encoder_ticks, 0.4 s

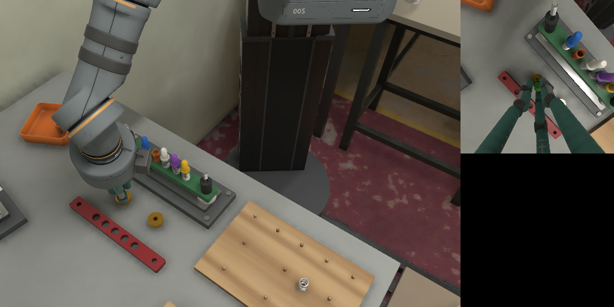R joints 37 1 63 78 -32 57 -93, 463 -395 54, -25 -9 -96, -77 62 14, 19. Torso joints 840. Base. Camera 940 -192 737, -64 2 -77, 3 100 0
2473,2055,2763,2935,1679,2698,994,19,840,0,0,2048

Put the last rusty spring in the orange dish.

2472,2054,2757,2938,1679,2702,992,28,840,0,0,2048
